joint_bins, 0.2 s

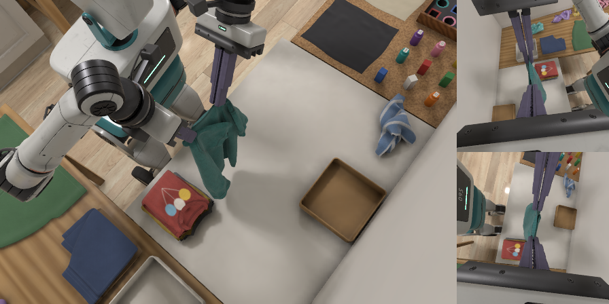R joints 143 33 -93 70 -49 110 -34, 415 -164 406, 16 25 -95, 98 -12 14, 3. L joints 127 11 -73 61 -52 94 -31, 426 -65 407, 5 -57 -82, -98 11 -14, 3. Torso joints 218. Base. Camera 692 -330 1065, -26 25 -93, 85 52 -10

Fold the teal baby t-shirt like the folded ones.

129 139 127 130 126 136 121 0 128 117 128 124 127 121 132 0 129 128 128 128
